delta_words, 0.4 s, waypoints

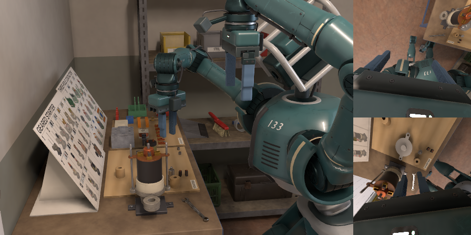R -32 426 1146, -1 100 0, 73 1 68, 27. L 127 208 825, 0 100 1, -14 -1 99, 110. Base. Camera 625, 0 32 95, 100 1 0

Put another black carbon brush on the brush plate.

R right 37 down 61 away 53 ccw 28 L right 0 B500500500
